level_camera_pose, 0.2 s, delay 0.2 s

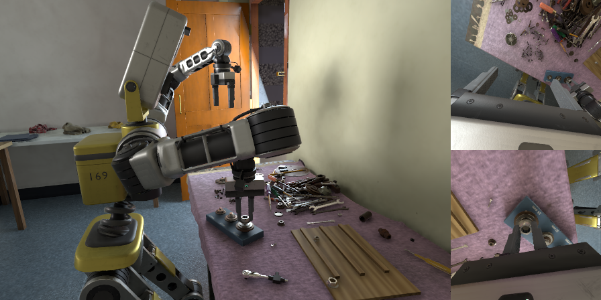R 44 404 754, 0 100 0, -100 0 -4, 23. L -12 100 1111, 0 100 0, 50 0 -87, 110. Base. Camera 472, -1 25 97, 100 4 0
R511601439500600500400500496023 L497525528500600500550500413110 B500500500

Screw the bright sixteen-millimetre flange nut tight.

R511601438500600500433500575000
